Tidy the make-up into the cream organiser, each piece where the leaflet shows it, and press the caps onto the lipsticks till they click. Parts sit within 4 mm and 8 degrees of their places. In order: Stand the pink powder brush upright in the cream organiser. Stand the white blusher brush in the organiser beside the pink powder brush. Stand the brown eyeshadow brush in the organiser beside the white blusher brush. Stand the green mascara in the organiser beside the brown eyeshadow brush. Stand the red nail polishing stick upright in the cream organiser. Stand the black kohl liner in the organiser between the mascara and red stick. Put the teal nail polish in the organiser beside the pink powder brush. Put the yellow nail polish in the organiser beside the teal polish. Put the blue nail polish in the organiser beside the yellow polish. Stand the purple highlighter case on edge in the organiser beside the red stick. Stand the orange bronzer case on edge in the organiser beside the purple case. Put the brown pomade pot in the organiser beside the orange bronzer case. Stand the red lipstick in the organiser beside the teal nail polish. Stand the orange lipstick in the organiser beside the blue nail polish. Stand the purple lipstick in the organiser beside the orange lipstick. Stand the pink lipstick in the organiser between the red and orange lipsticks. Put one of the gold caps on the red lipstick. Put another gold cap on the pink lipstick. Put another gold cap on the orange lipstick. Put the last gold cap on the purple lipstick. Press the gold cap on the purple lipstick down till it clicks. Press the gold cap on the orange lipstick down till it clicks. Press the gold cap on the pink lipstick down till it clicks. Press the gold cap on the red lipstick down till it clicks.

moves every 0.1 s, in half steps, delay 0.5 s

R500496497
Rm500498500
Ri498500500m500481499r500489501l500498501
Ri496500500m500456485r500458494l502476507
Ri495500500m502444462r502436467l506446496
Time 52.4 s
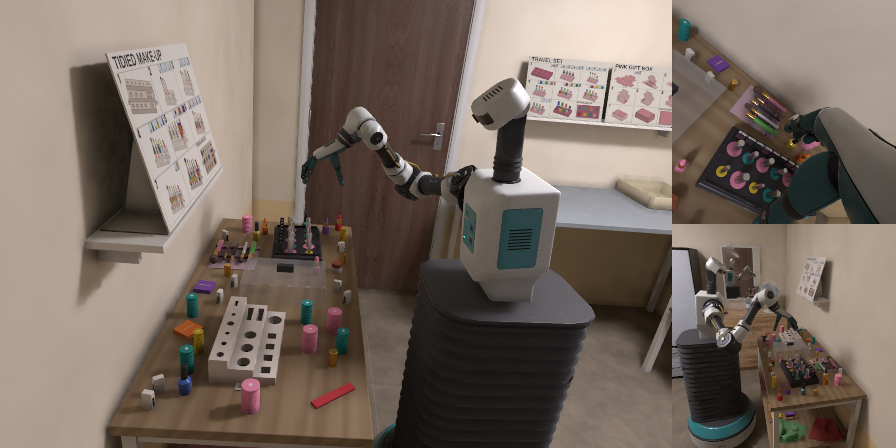C523 R501621611500600500400500497096t515488623i521606624m504606625r487607622l472604602e578627640

Rm502457456r503448447l507438468
Ri498500500m502481468r502476454l504461454
Rm501495486r501496475l502487462
Rm500499493r500500493l500501484
Rm500500495l501500495
Rr500500498
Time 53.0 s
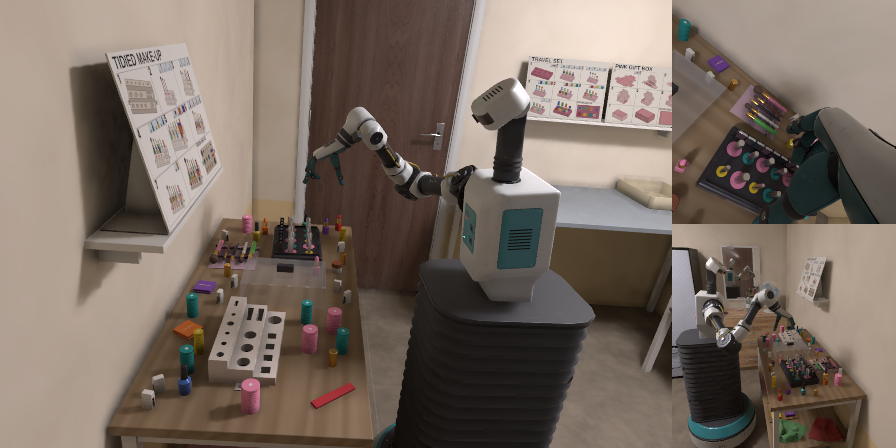C523 R501621611500600500400500497073t515488623i516605624m505548592r489543592l477551599e578627640

R500498497l501500498e514488504
Re524478506
Rl500500499e529468507
Re531464506
Re532464504
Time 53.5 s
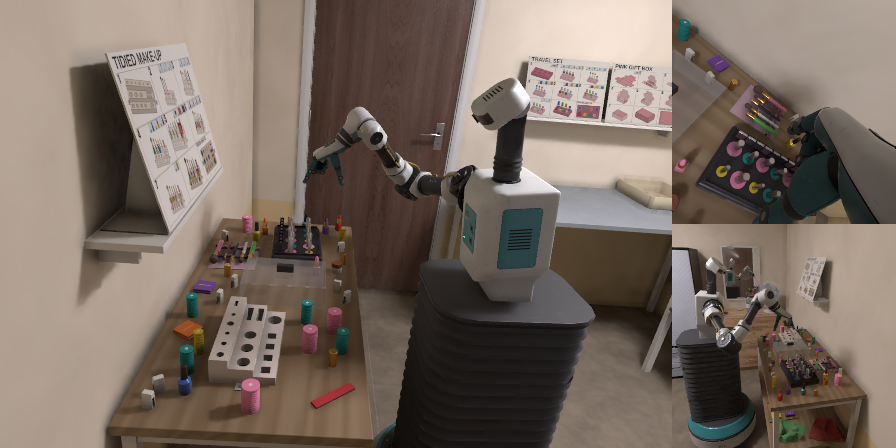C523 R501621611500600500400500497072t515488623i516605624m506544575r490540567l479539561e578627640

Re531464503
R499498496e525470502
R499496496e521474500
Re516480500
R500494497
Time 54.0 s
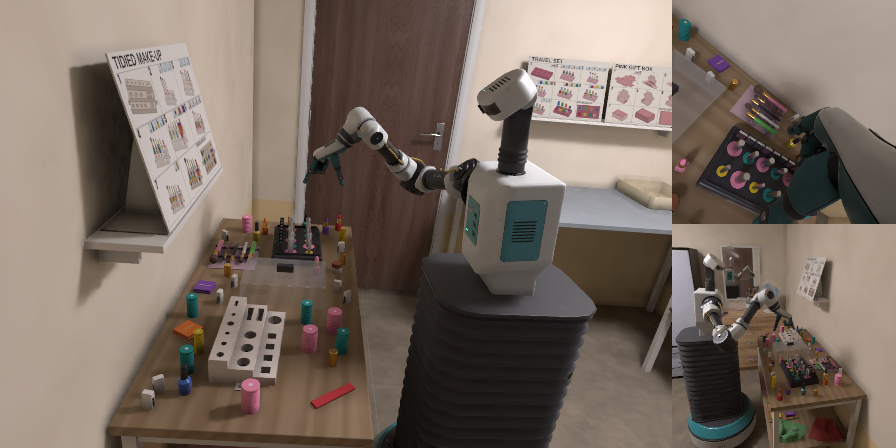C523 R501621611500600500400500497072t515488623i516605624m506544574r490540566l479539560e584620641

hold
R499496496
hold
hold
hold
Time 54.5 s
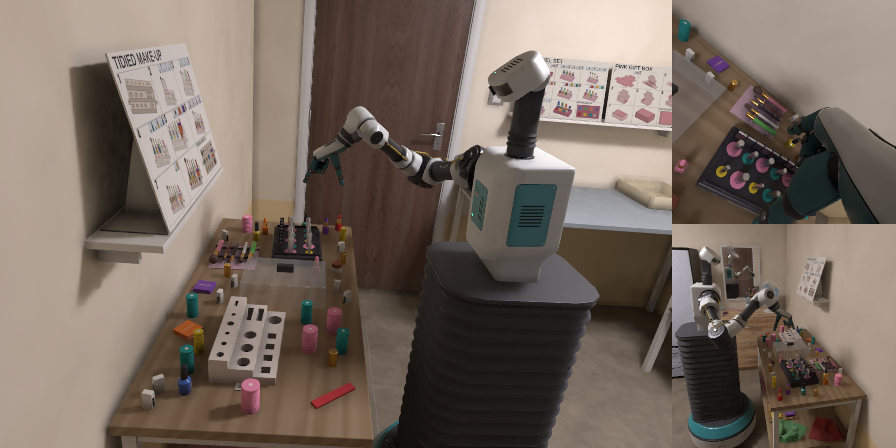C523 R501621611500600500400500497072t515488623i516605624m506544574r490540566l479539560e588616640

R500494497t500504501i499496501
R500492497t500512501i499489501
R500492497t500511501i500489501
Rt500513500i500487500
Rt500512500i500487500
Rt500513500i500487500
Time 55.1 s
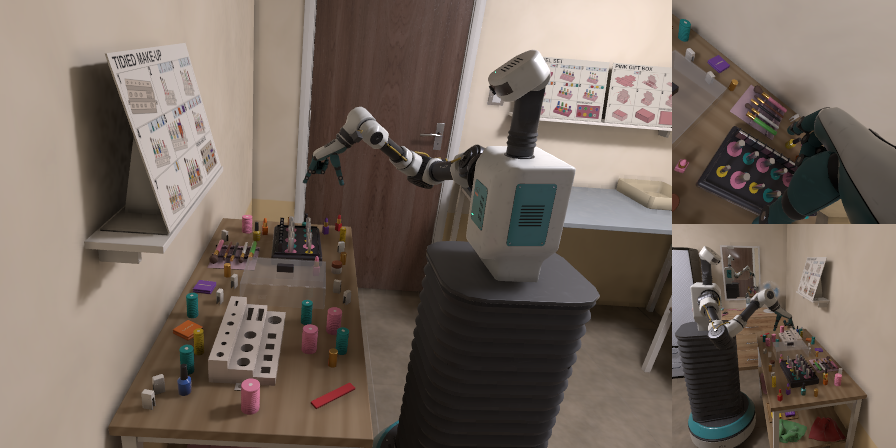C523 R501621611500600500400500497071t515488623i515605624m506544574r490540566l479539560e588616640

Rt500514500i500487500
Rt500512500i500488500
Rt500510500i500488500
R500492494t500509500i500489500
R499492493t500509500i500495500
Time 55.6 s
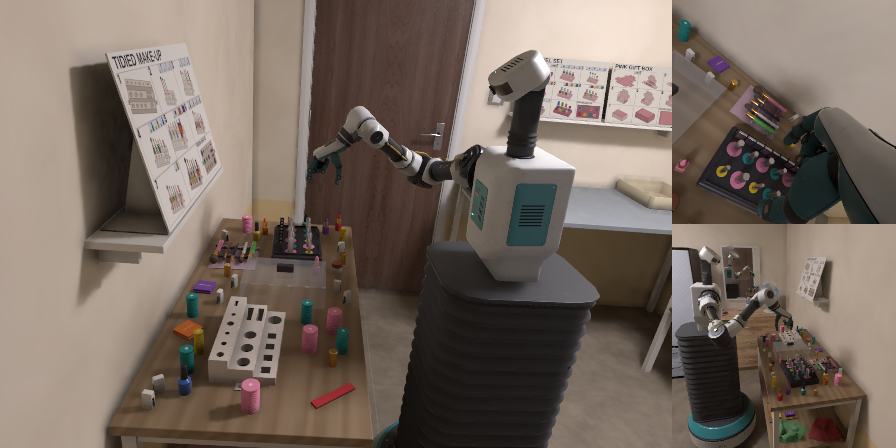C523 R501621611500600500400500497043t515506624i515586625m506544574r490540566l479539560e587616640

Rt500504500i500495500
Rt500503500
hold
Rt500508498i501492498m500500498r500501499l500500499
Rt500502500i500498500m501500500r500501500l501500500 B500500502
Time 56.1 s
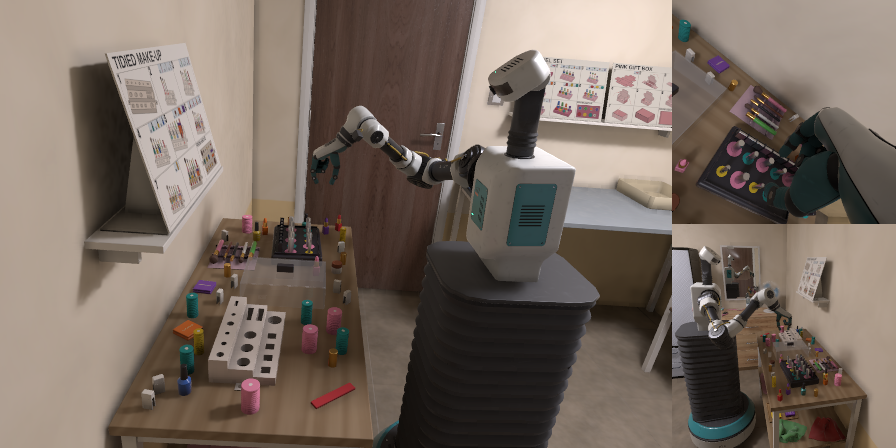C523 R501620611500600500400500497016t515524624i515567625m506544574r490540566l479539560e587617640

Rt500507498i500493498m500500499r500500499l500500499 B500498510
Rt500498501i499504501m500500501r500500501l500500501 B501496524
B502493540
B503491554
B503489564
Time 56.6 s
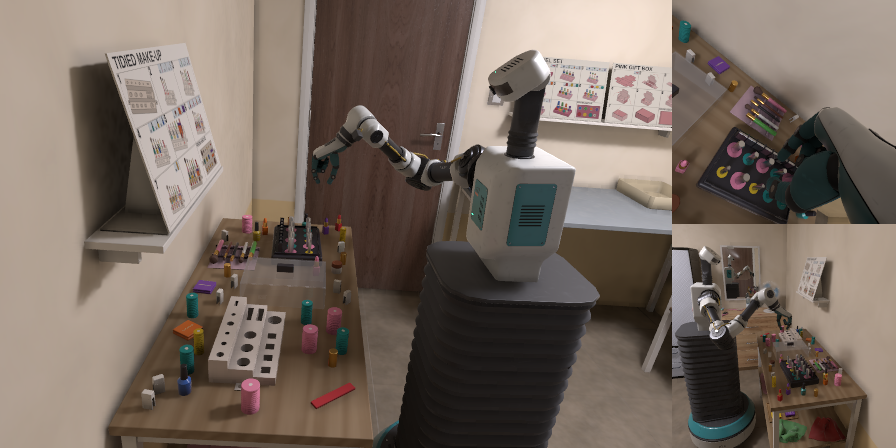C523 R501620611500600500400500497006t515531624i516561624m506544573r490540565l479539559e586617639

B503488570
B503487574
B504487575
B504488571
B503490563
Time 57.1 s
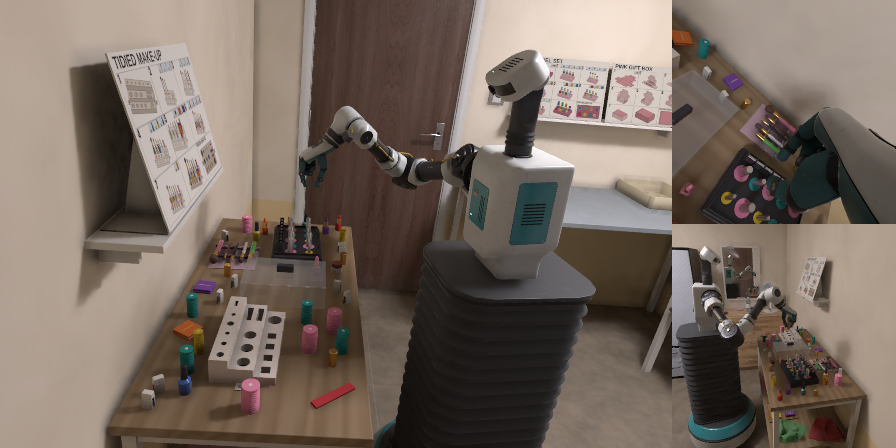C523 R489620598500600500401500484010t515529624i515564625m506544574r490540566l478539560e573617638

B502491552
B501493540
B501496522
hold
hold
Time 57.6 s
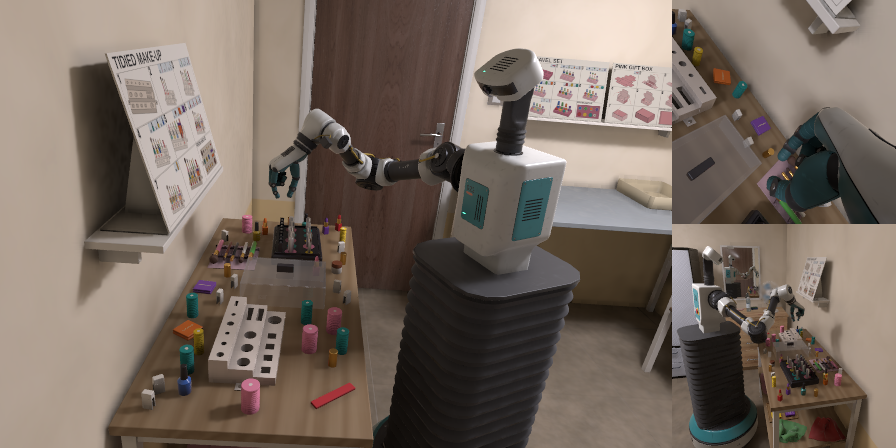C523 R470620567500600500409500457010t515529624i515564625m506544574r490540566l478539560e537617626

hold
hold
hold
R486512512504504502500
R472530526507508502500
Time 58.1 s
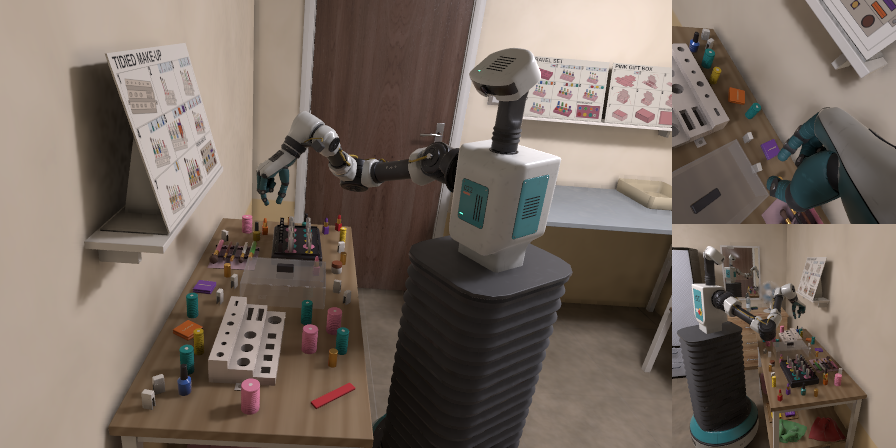C523 R466620557500600500413500450010t515529624i515564625m506544574r490540566l478539560e528617622

R459548542510512502500
R450558552513514503500
R442566559515516506500
R440570559515518506500
R440568559517518504500
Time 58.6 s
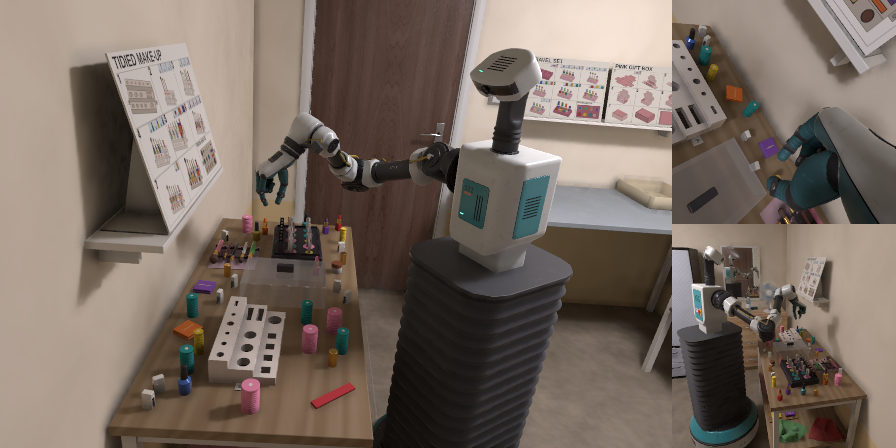C523 R463623560499600502412500453010t515529624i515564625m506544574r490540566l478539560e529618622

R441568560517518504500
R441568560517518504500
R441570563516518507500
R439570561516518507500
R439568561516516507500
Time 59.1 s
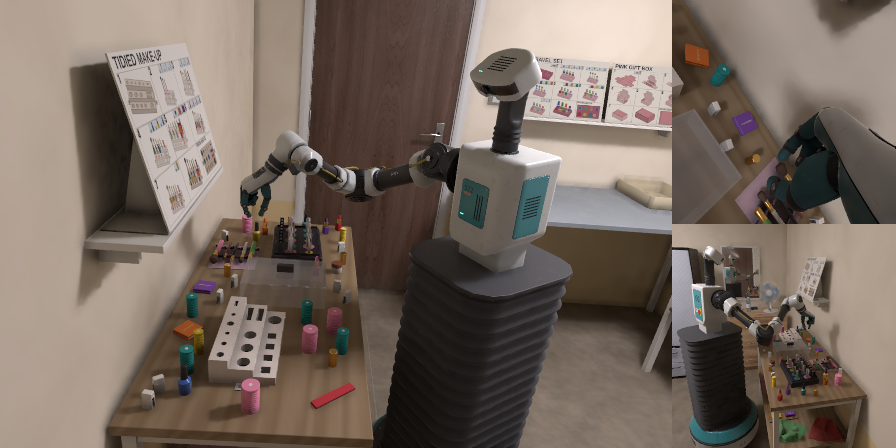C523 R450638573498599512407502464010t515529624i515564625m506544574r490540566l478539560e531626619

R439570561517516504500
R439568561518518506500
R439568561516518507500
R442564559516516507500
R453552550512514505500
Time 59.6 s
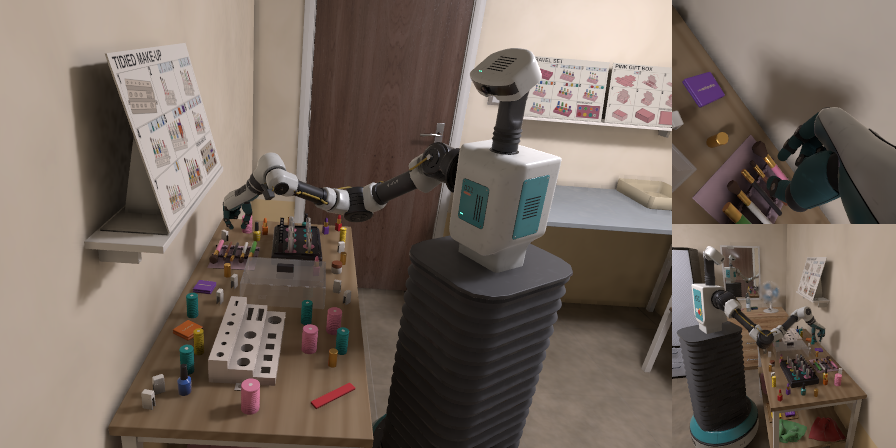C523 R433658591498596527402503481010t515529624i515564625m506544574r490540566l478539560e530639604

R466538534509510505500
R481518518507506505500
hold
hold
hold
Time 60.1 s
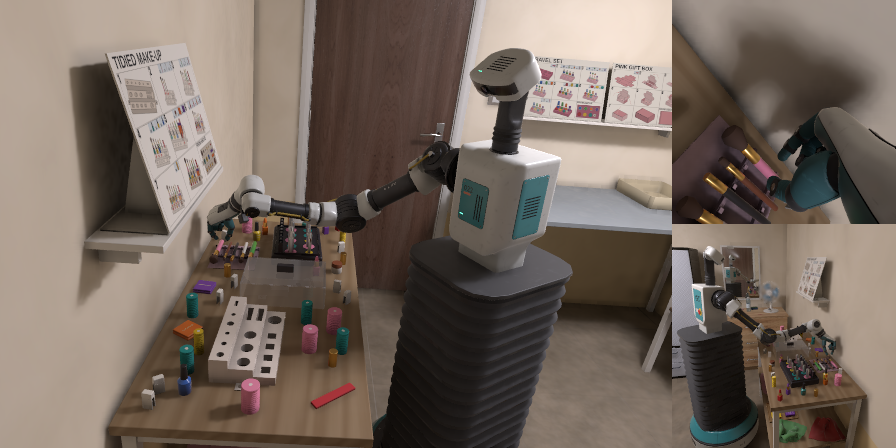C523 R418676606500592539400502495010t515529624i515564625m506544574r490540566l478539560e522639590

hold
R503516495
R504534492
R505540493
R503528497498498501500
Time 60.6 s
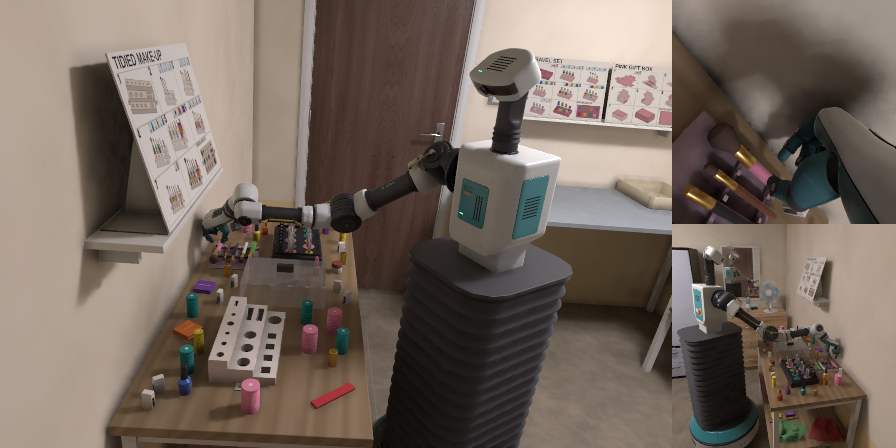C523 R415679609499591541400500498010t515529624i515564625m506544574r490540566l478539560e520638587

R503516500
R506504500500500500500
R504496499
hold
hold
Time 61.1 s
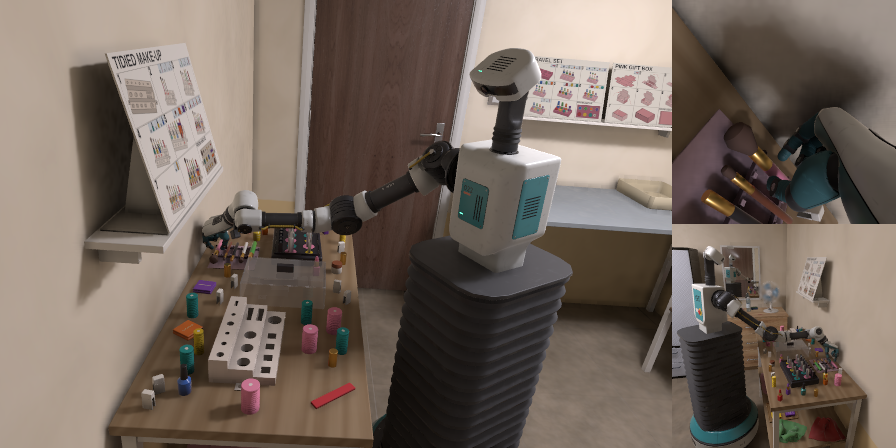C523 R415685608499591541400500498010t515529624i515564625m506544574r490540566l478539560e520639585

Rt500506500i501495500
hold
Rt500506500
Rt500505500i500495500
Rt500504499i500495499r500500499l501500499
Rt501509497i501491497m500500497r500500497l501500497
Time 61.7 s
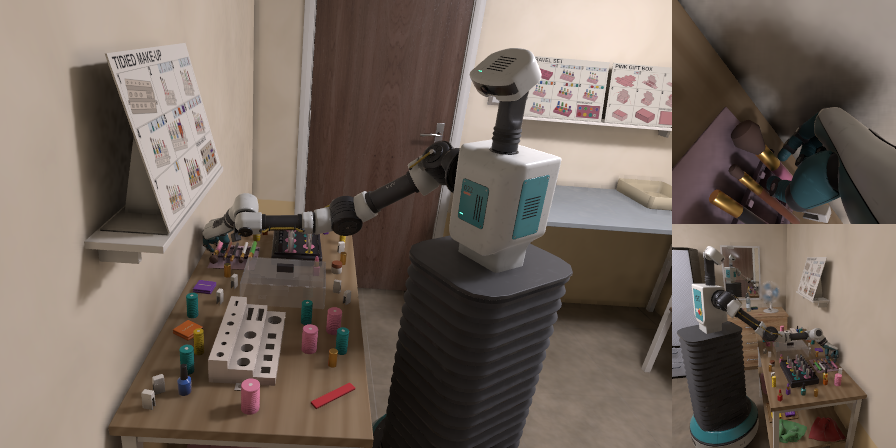C523 R416687608499591541400500497010t515529624i515564625m506544574r490540566l478539560e520639584

Rt501513495i502487495
Rm500500497r500500497l501500497
R503486500t501514496i502487496m500500497r500500497l501500497
R503470500t501514496m500500497
R503458500m500500497r500500497l500500498
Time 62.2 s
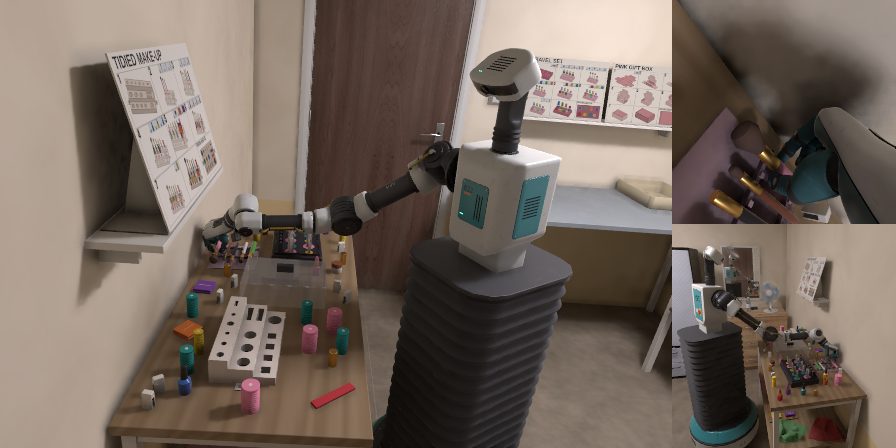C523 R416687608499591541400500497003t515534625i516560626m506544574r490540566l479539560e520639584

R504458499m500500497r500500497l500500498
R504468499
Ri502486495m500500497r500501497l500501498
hold
Rm500500497
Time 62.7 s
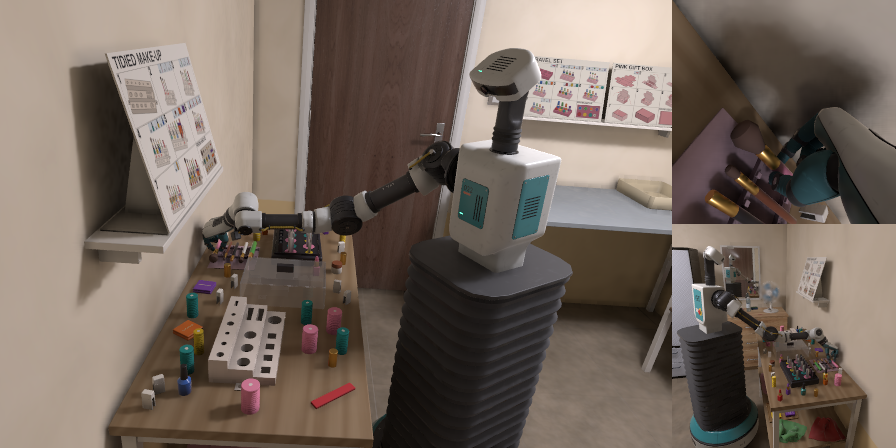C523 R416684608499591541400500497002t515535624i516559626m506544569r490540561l479539555e520639585

R502494499r499501499l500501499
hold
R503492497m500501499r500501499l500501499
R510478487496498498500
R518460475493498498500
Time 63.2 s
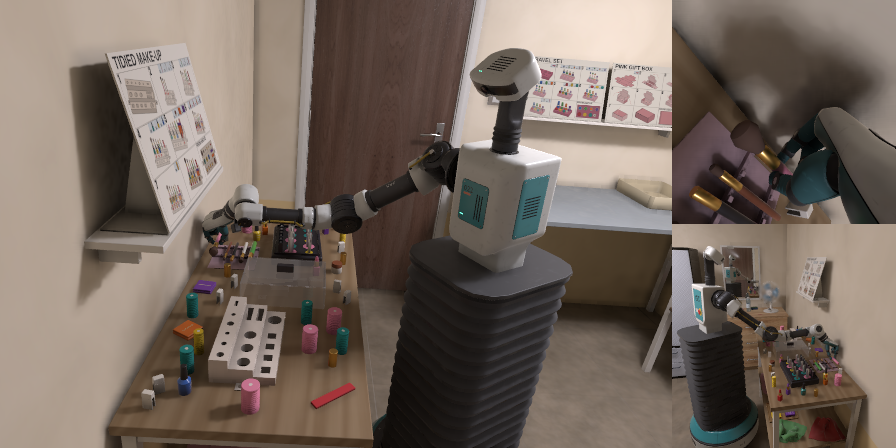C523 R416680608499591541400500497002t515535624i516559626m507544565r490541557l479540552e520638586

R533446452485496497500r499502499l500501499
R543446430478496495500
R550444416472494492500
R550444414473494489500
R552446412473494489500
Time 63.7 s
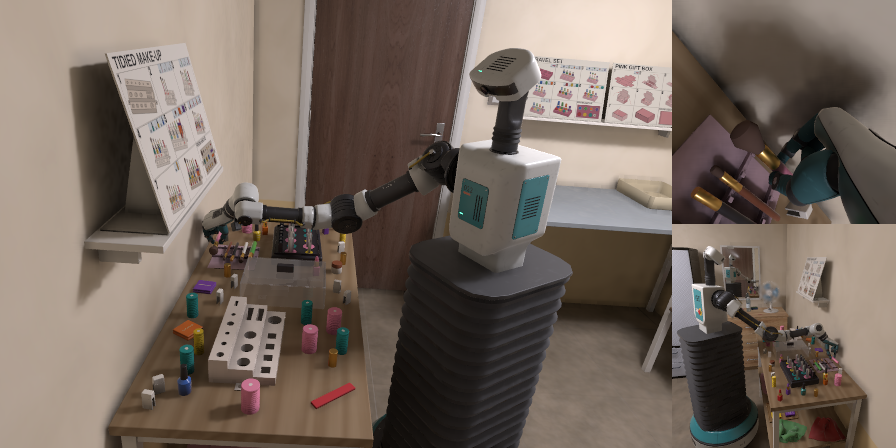C523 R416677606499592539400501496002t515535624i516559626m507545563r490542556l478541551e521638587

R549448412472494492500
R548452408469492492500
R545456405468492490500
R543462402468492490500
R539468400468494490500
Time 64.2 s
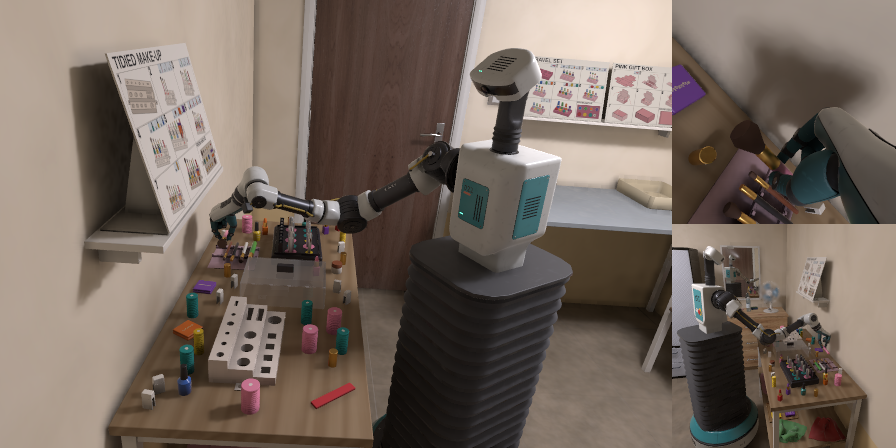C523 R428664585503598519401505491002t515535624i516559626m507545563r489543556l478542550e525641593

R536474397465492490500
R533478394465492490500
R532486395465492490500
R529490395465492490500
R525496393465492490500
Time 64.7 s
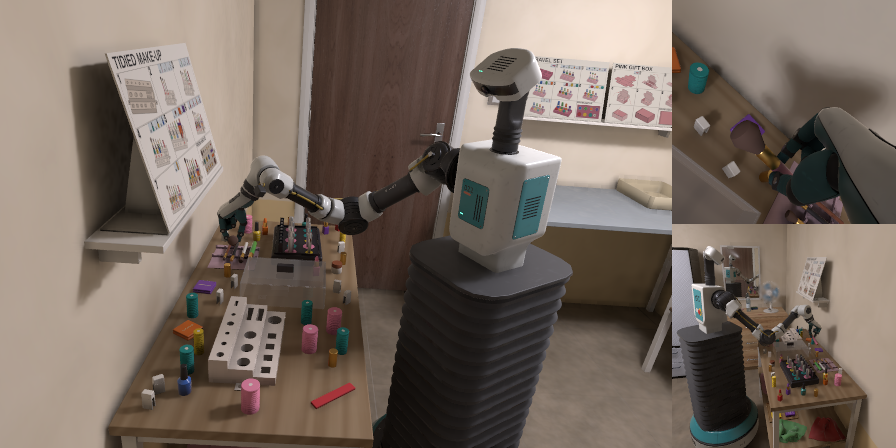C523 R438655564509600497402509483002t515535624i516559626m507545563r489543556l478542550e526642592

R522498390465492490500
R518502391465492490500
R517502392467492491500
R512504390464492491500
R510504390464492491500
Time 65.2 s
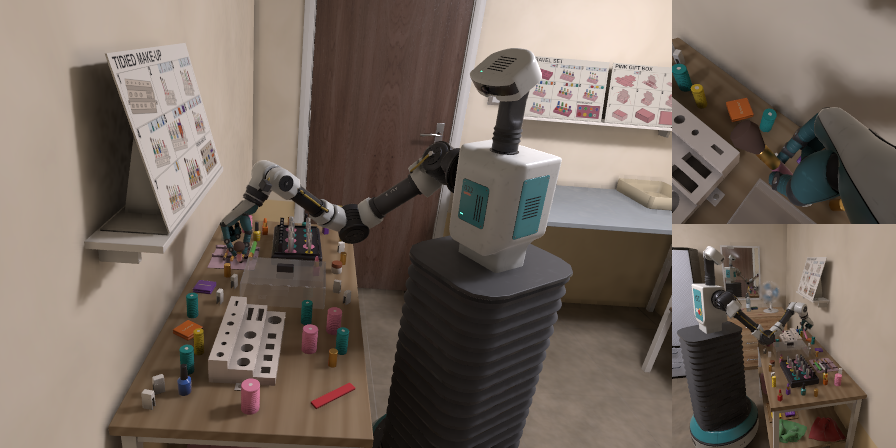C523 R447652536519593469404511474002t515535624i516559626m507545563r489543556l478542550e526645584

R504508390464492491500
R500508391467492491500
R494510390467494491500
R490512391467494491500
R488514392467494491500
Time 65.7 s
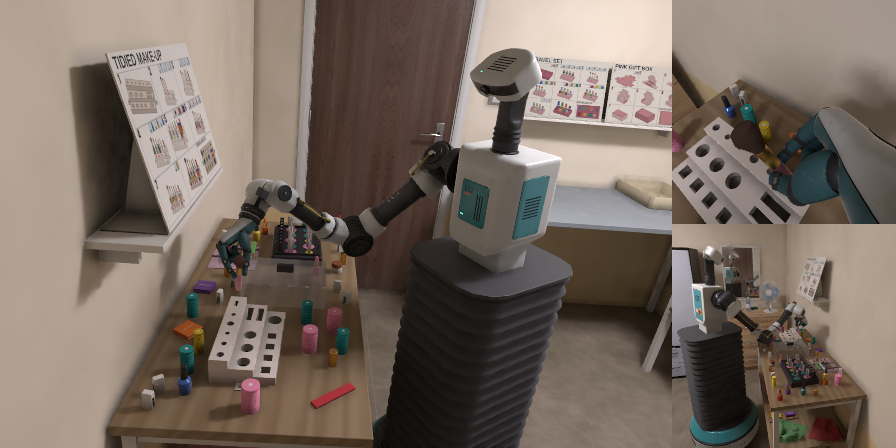C523 R451653505531576443408510463002t515535624i516559626m507545563r489543556l478542550e527649566

R488514398467494491500
R489512415472494495500
R491508437479496497500
R496502464
hold
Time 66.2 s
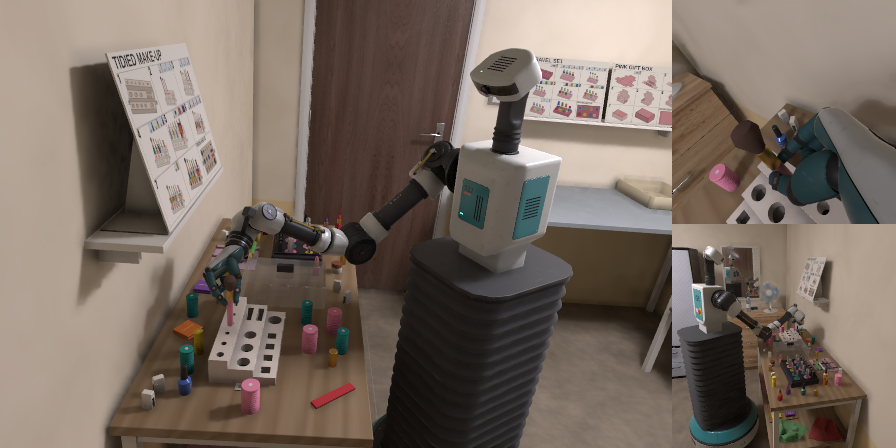C523 R450655477542554427412506454002t515535624i516559626m507545563r489543556l478542550e526645550

R503496500500502500500
hold
hold
R501498502
R504500505500500503500
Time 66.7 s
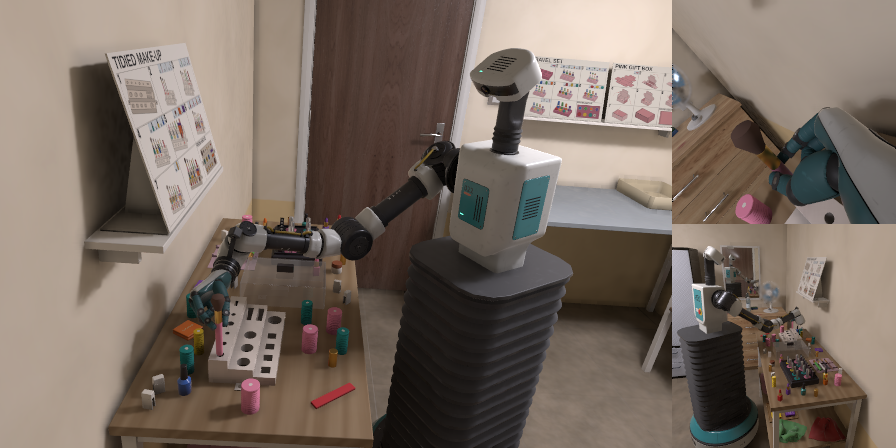C523 R448657462546540421413502450002t515535624i516559626m507545563r489543556l478542550e522638542

R505504506
R505508503
R503506500
R502508499
R504508499
R504508499
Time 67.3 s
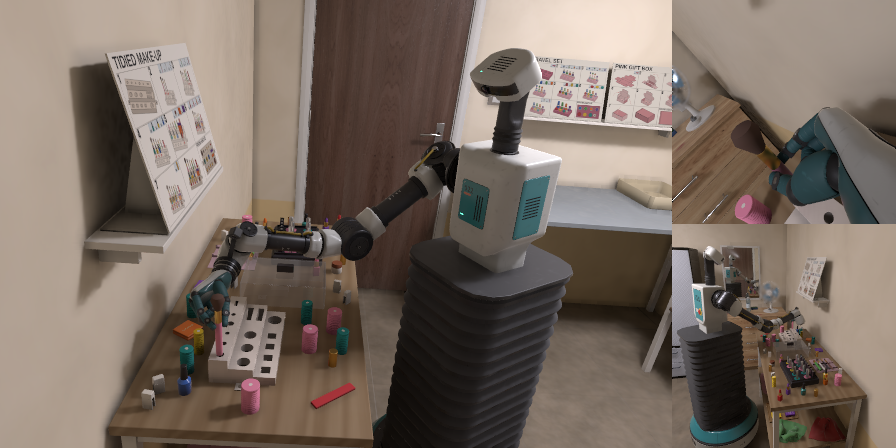C523 R448658463546540421413501451002t515535624i516559626m507545563r489543556l478542550e523639543

R504508499
R503508500
R503508500
R503508500
R503508500
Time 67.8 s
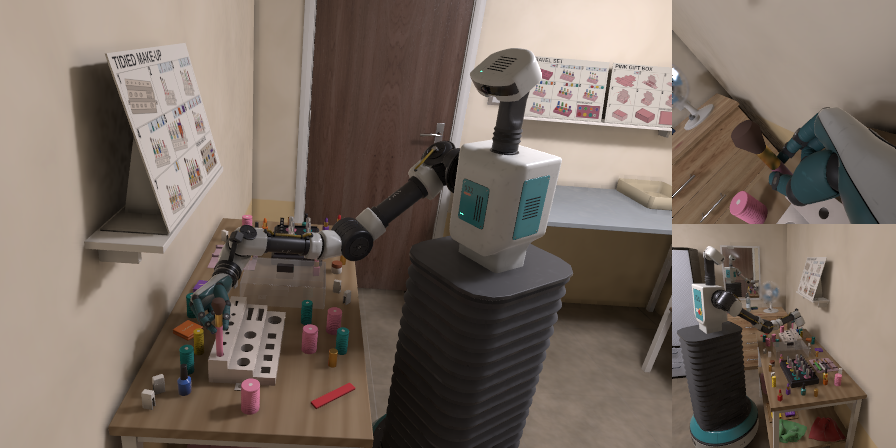C523 R448661463546540421413501451002t515535624i516559626m507545563r489543556l478542550e523639543

R503510500
R503510500
R504508499
R504508499
R504508499
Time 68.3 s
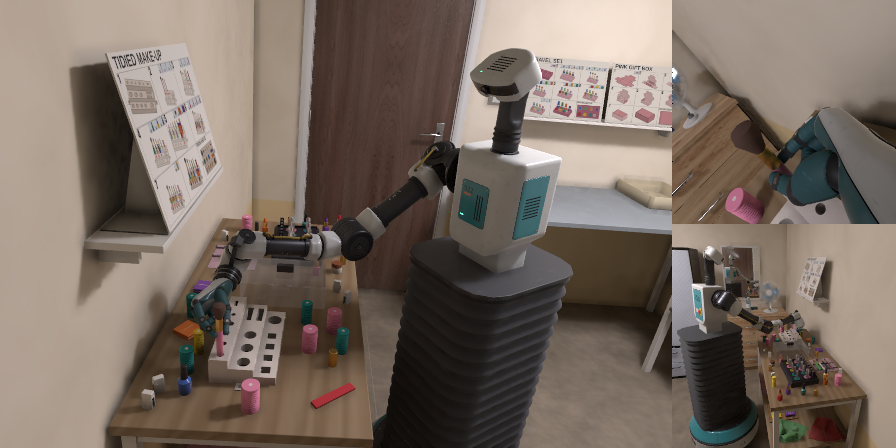C523 R448664463546540421413501451002t515535624i516559626m507545563r489543556l478542550e523639543

R502508499
R503508500
R503508500
R503506500
hold
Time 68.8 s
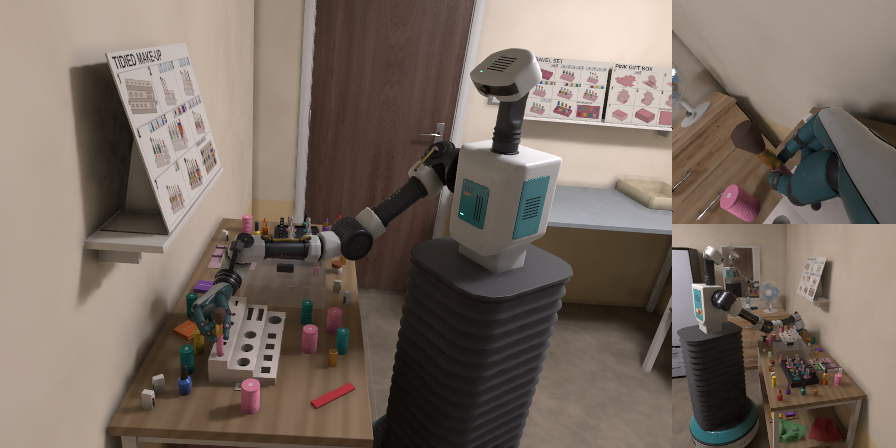C523 R448667463546540421413501451002t515535624i516559626m507545563r489543556l478542550e522639543

hold
Rt501510497i502490497
Rt500503499i500496499
Rt500499500i500501500
R504498499t500497500i500503500
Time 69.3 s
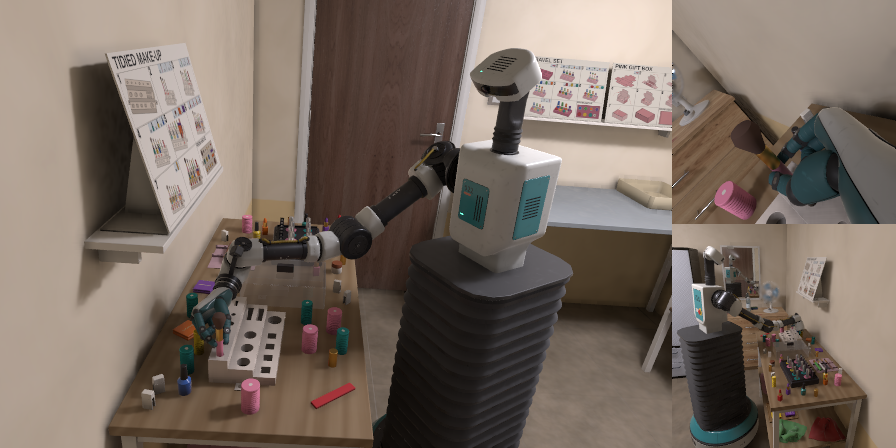C523 R448669463546540421413501451002t515535625i516559626m507545563r489543556l478542550e522637542

Rt500495500i500505500
Rt499494500i499507500m500498503r500498504l501498503
Ri499505500m500499504r500499503l501497504
Rt500498500i500502500m500499508r500498507l500498504
Rr500499504
Rm500500503l500501504
R503494503m499500502r500500502
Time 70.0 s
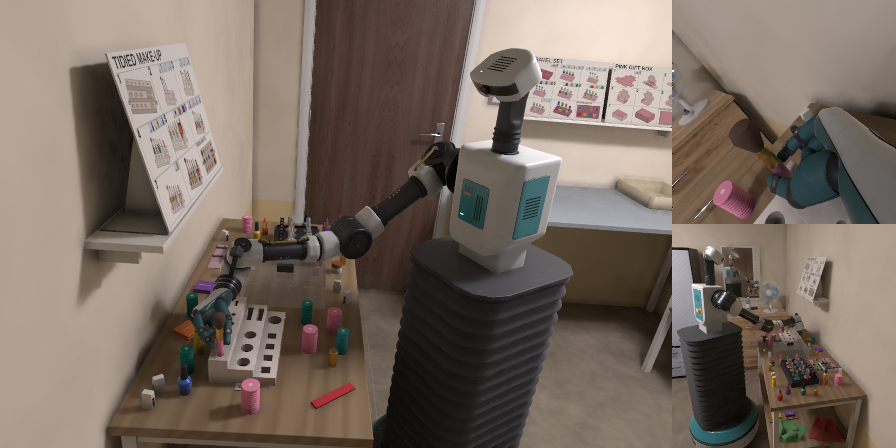C523 R448670463546540421413501451010t515529625i516564626m507545564r489543556l478542551e522638542

R493486519m499500502
R482478541503500500500r500500502
R481478571513502503500m500500502r500500502l501499501
R490484594524502504500m500500502
R496490608532504504500
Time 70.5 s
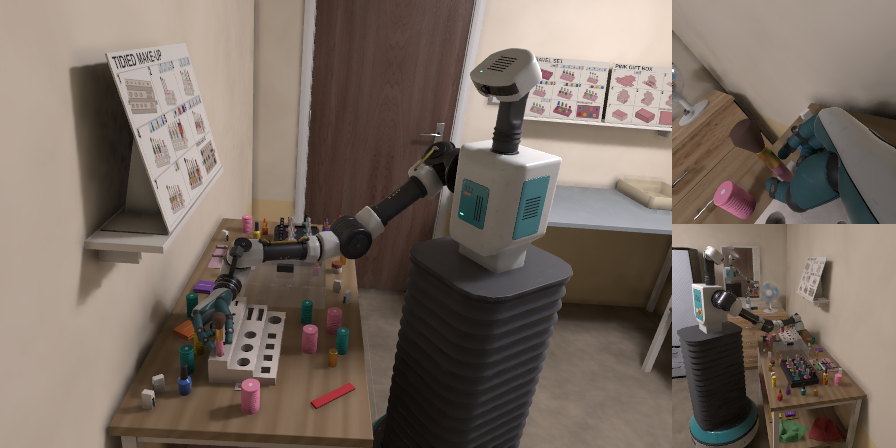C523 R448670463546540421413501451013t515527625i516566626m507543571r490541563l478540557e522638543

R498490609536504506500r500499501l500499501
R500492609538504508500
R500494609538504505500
R500494609538504505500
R498494609538504505500
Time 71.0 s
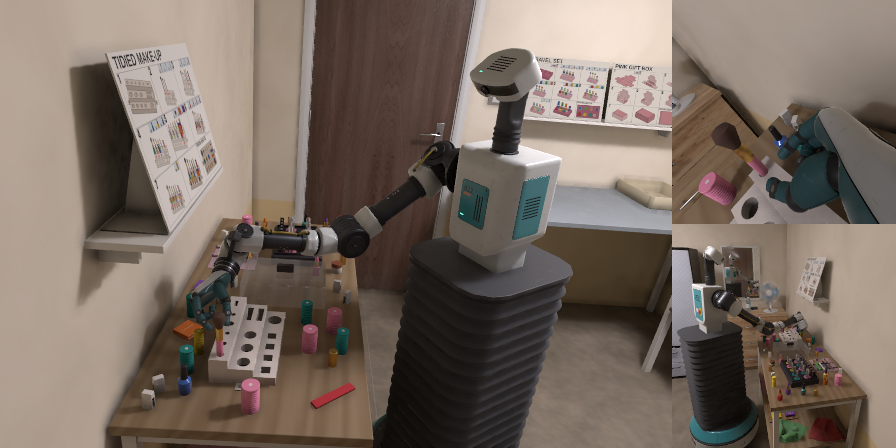C523 R444667482543552426412506453012t515527625i516566626m506543574r490541565l479539559e522642553

R499494608536504506500
R499492608538504508500
R501494607539504506500
R499494605538504505500
R498494606538504505500
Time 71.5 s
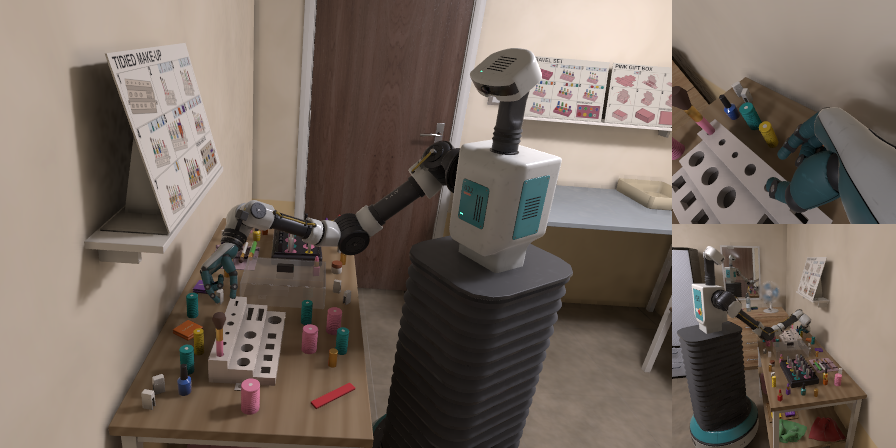C523 R443667507537573443410514459012t515527625i516566626m506543574r490540566l478539560e523645564

R498496606536504506500
R499498605536504506500
R499500608539504506500
R499506605539506506500
R498508603536506506500
